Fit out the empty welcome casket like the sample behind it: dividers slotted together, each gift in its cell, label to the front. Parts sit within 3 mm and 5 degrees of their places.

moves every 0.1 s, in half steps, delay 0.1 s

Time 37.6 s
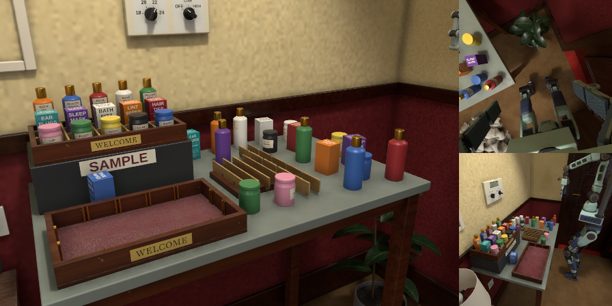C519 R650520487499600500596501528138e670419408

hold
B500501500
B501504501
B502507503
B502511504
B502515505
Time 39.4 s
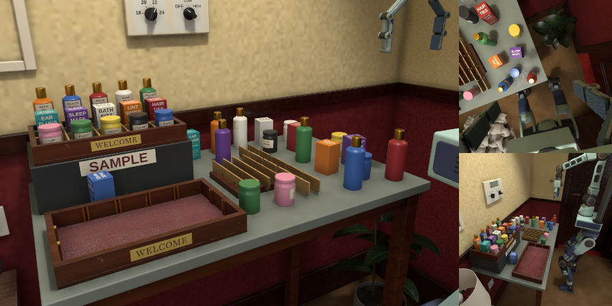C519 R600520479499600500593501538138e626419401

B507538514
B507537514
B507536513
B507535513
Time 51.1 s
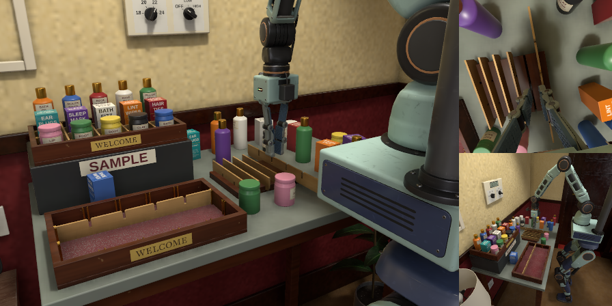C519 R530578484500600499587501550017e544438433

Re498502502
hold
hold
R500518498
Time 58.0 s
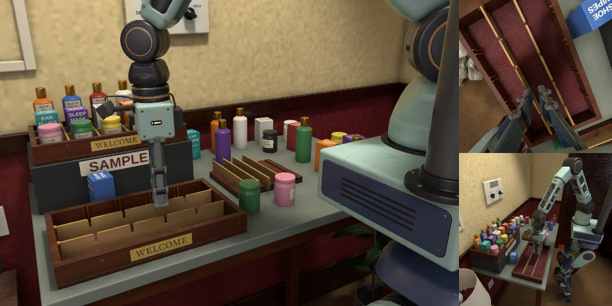C519 R469578421500600500483500599017e523439407

R569500610500584500500
R571500610500584498500
R569500608500582498500
R567500607502582500500e511502525
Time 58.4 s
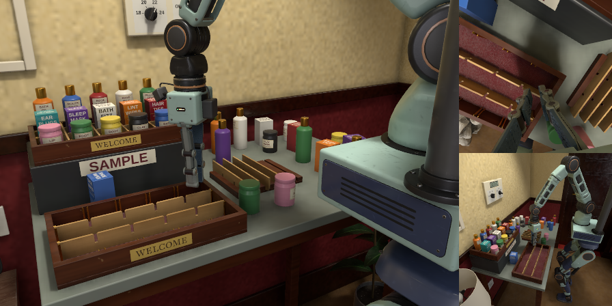C519 R485578445500600499546501589017e528438414

R564500603502578500500
R559500594500572498500
R543500573500554498500
R526502543502532500500
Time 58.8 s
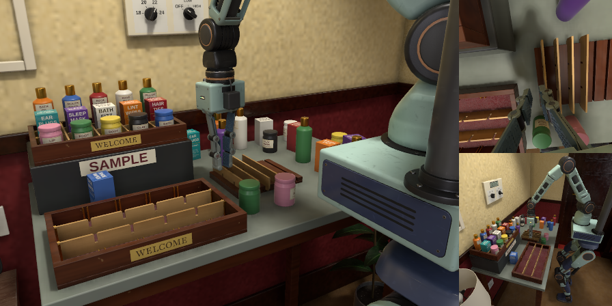C519 R497578465500600499585501553017e529439421

R512500517502514500500
hold
hold
R498500500
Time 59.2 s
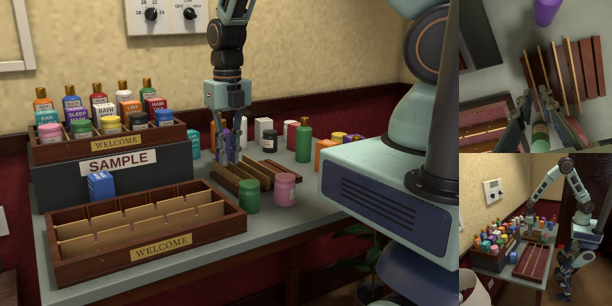C519 R499578467500600500588500548017e530439421

R500502500
R500508500
R498518500
R498530500
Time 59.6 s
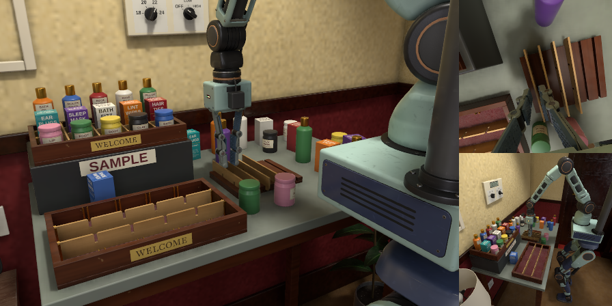C519 R499580467500600500588500548017e529440422

R500538500
R500532500
R498522500
R500510500
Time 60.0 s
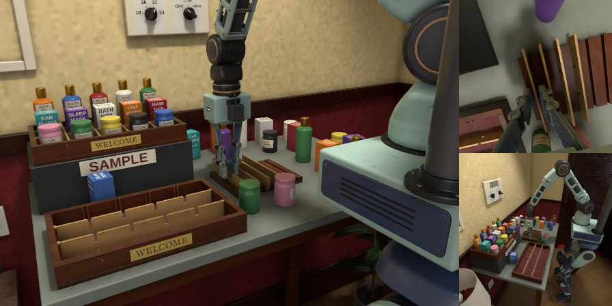C519 R498586467500600500588500548017e526444425

hold
hold
R500500500500500500483
hold
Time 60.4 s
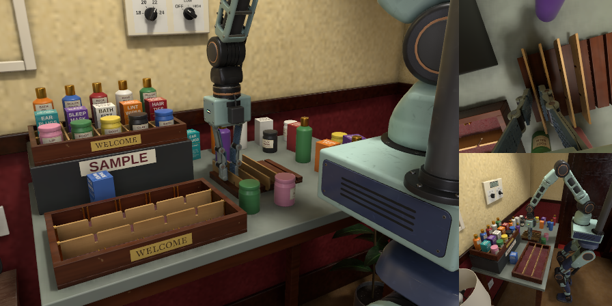C519 R499587467500600500588500548017e526444426

hold
hold
hold
hold
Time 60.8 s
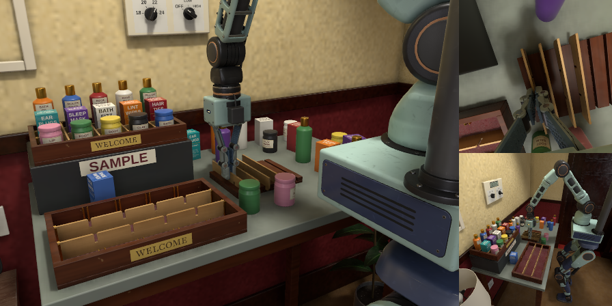C519 R499587467500600500588500548003e526444426

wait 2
R500478500
R500452500
R500426500
R498414498
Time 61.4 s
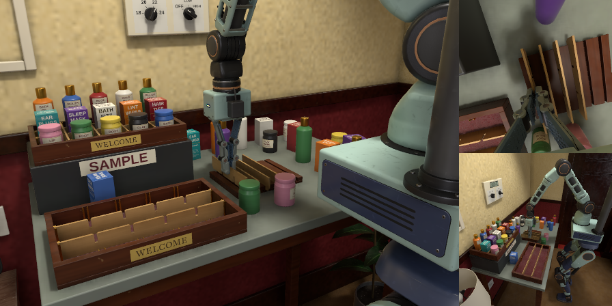C519 R499580467500600500588500548003e530439421

R491432485500500498500
R483464466
R466490436
R449498410
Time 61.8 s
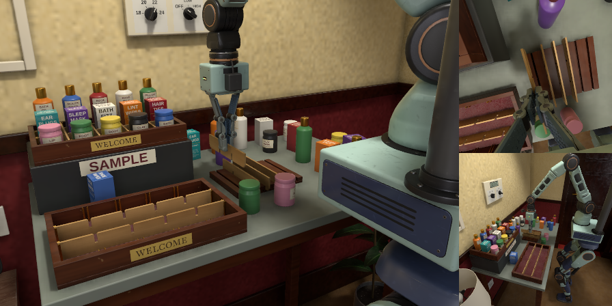C519 R496568462500600500588500548003e533434413

R436500397
R428500396
R424500400
R419500405e467512452
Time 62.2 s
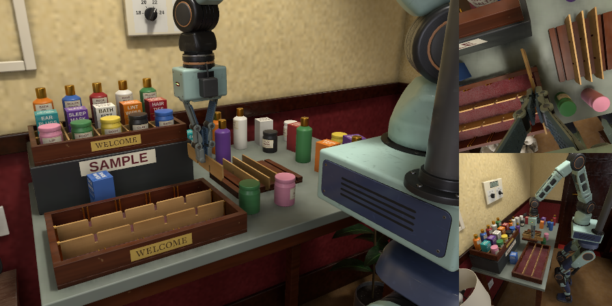C519 R481567440501600501588499548003e529434402

R413500409
R410500412
R406502418
R401504422
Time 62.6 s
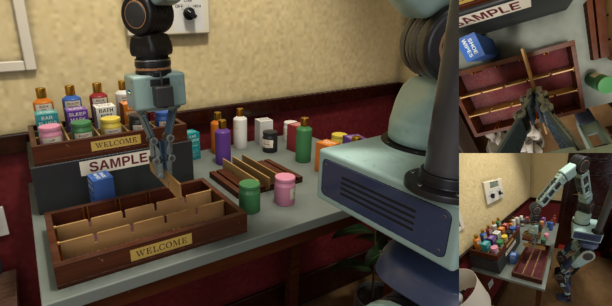C519 R462567420501600500588499548003e519439392

R401514430
R406526440
R430534459
R456532475
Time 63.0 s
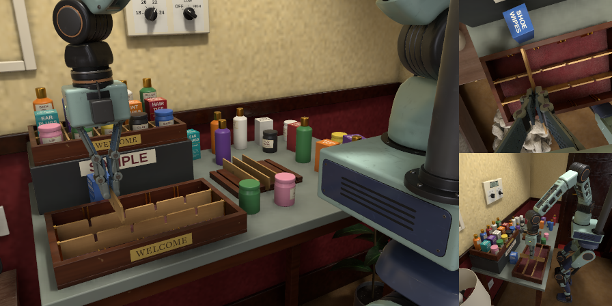C519 R441571405502600500588499548003e508451387

R481520490
R496506498
hold
hold
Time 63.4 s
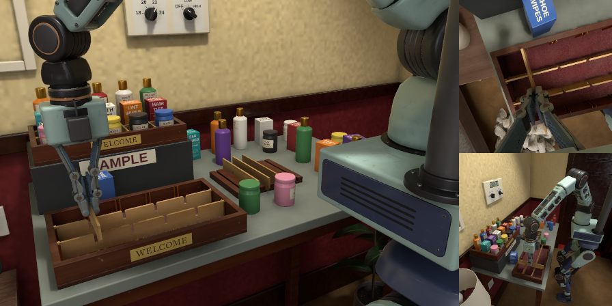C519 R437575403500600500588500548003e506453387

hold
hold
R498506502500502500500
R496514504
R498528502
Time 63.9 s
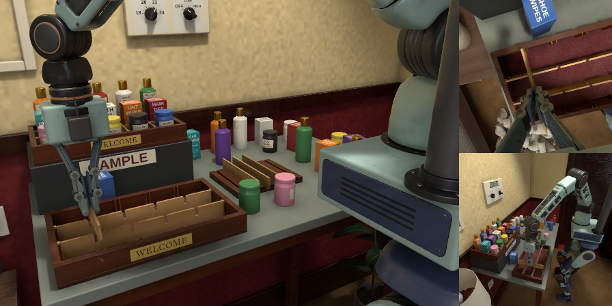C519 R437576403500600500588500547003e505454387

R500540500
R500544500
R500538500
R500524500
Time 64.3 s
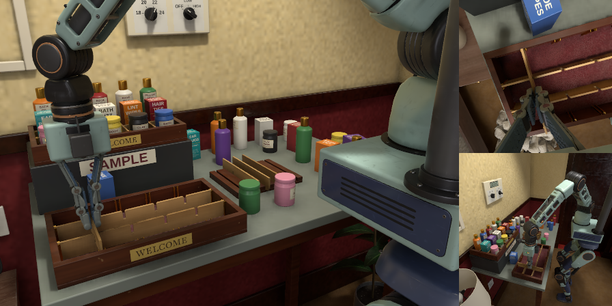C519 R437584403501600500588499547003e502459387

R500512500500500502510
R500504500500500500508
hold
hold
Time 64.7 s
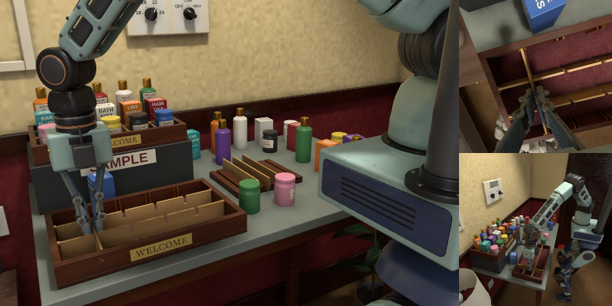C519 R437587404500600500588500547014e501460387

hold
hold
hold
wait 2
R500480500
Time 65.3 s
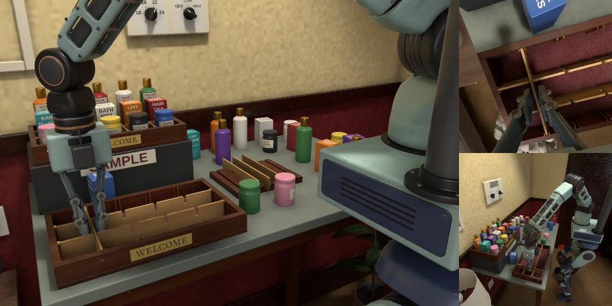C519 R437587404500600500588500547014e501460387

R500460500
R504456504
R509464511
R527482529500500500500
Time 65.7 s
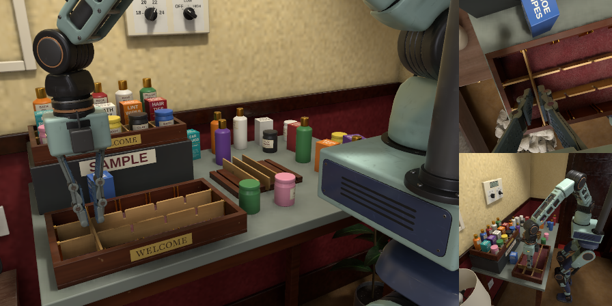C519 R438578404500600500588500547014e505455387

R549494549500500500503
R569500569e529468529
R582500581e533466535
R590500586
